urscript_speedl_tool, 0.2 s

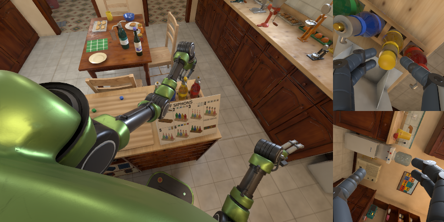R 606 636 163, 94 24 25, 12 -91 41, 80, tips 0 -49 145, 12 47 146, -12 48 146. L 129 631 662, -11 99 -6, 76 13 63, 41, tips 0 29 145, 12 -29 146, -12 -29 147. Base. Camera 885, 0 85 53, 100 0 0

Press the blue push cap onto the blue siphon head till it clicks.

speedl(in_tool([0.000, 0.000, 0.000, 0.00, 0.00, 0.00]), a=5) # right
rq_move(92) # right
set_thumb([0.000, 0.000, 0.000]) # right
set_index([0.000, 0.000, 0.000]) # right
set_middle([0.000, 0.000, 0.000]) # right
speedl(in_tool([-0.001, -0.013, -0.065, 0.00, -0.06, 0.01]), a=5) # left
rq_move(170) # left
set_thumb([0.000, 0.000, 0.000]) # left
set_index([0.000, 0.000, 0.000]) # left
set_middle([0.000, 0.000, 0.000]) # left
set_base([0.000, 0.000, 0.00])
